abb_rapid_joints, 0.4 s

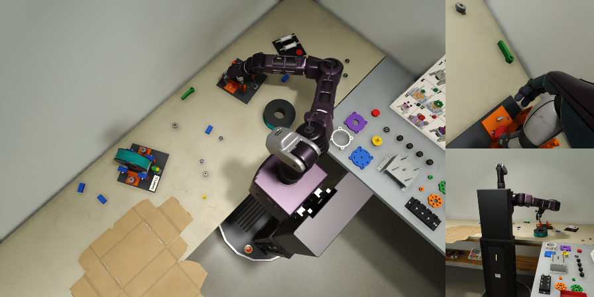R joints 57 67 -71 103 69 -45 10, 504 -257 85, 0 0 -100, 88 47 0, 48, tips 13 9 105, 20 69 105, 5 69 105, -9 34 56, -18 33 50. Torso joints 691. Base. Camera 45 253 1305, 21 -20 -96, -70 -71 -1
MoveAbsJ [57.1,67.1,-71.4,103.0,69.0,-44.6,9.8], vmax, fine, tool0;
g_MoveTo 47.7;
Set_thumb [12.8,8.9,104.5];
Set_index [19.9,69.1,105.3];
Set_middle [5.4,69.3,105.0];
Set_ring [-8.6,33.9,55.7];
Set_little [-18.3,33.1,50.4];
Set_torso [690.8];
Set_base [0.0,0.0,0.0];

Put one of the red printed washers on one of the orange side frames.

MoveAbsJ [58.1,65.5,-71.1,99.3,86.5,-46.0,-18.4], vmax, fine, tool0;
g_MoveTo 35.6;
Set_thumb [12.8,15.2,104.5];
Set_index [19.9,65.3,105.2];
Set_middle [5.4,64.8,105.0];
Set_ring [-8.6,33.9,54.8];
Set_little [-17.7,33.1,49.4];
Set_base [-0.1,0.1,0.0];
